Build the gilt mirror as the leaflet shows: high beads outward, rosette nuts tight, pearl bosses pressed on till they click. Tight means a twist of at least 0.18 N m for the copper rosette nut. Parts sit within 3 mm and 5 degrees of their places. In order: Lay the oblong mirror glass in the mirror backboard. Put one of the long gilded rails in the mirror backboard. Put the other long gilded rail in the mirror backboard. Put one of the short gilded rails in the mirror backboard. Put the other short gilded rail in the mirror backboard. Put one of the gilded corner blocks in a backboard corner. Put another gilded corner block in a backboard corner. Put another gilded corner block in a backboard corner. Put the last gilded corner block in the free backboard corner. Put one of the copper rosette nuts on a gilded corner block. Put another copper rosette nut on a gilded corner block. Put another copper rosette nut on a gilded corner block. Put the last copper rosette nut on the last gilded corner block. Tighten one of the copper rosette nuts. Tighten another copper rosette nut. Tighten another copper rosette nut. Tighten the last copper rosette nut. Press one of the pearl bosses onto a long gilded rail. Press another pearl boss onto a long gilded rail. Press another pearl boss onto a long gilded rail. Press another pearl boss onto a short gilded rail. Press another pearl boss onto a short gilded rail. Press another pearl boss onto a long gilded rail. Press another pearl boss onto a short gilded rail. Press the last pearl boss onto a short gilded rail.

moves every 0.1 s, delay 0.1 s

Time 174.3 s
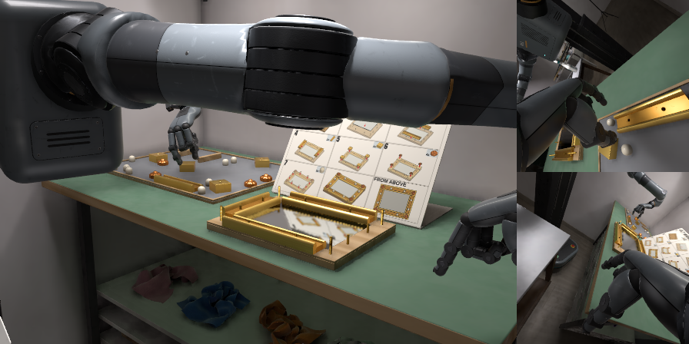C514 R574569399499600500438499579070t517487622i529605624m506543575r487540567e509504364 L452573586527595485539504592035t517489624i527420625m506456575r487460567e375520573

L490521508500507500500e504504500
L495514502500503500500
hold
hold
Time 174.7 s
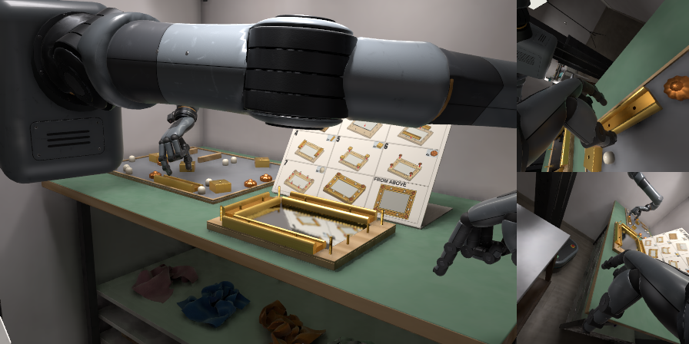C514 R574569399499600500438499579070t517487622i529605624m506543575r487540567e509504364 L446581590526594479552504585035t517489624i527420625m506456575r487460567e377520573

hold
L498504499
L497509498
L498511499
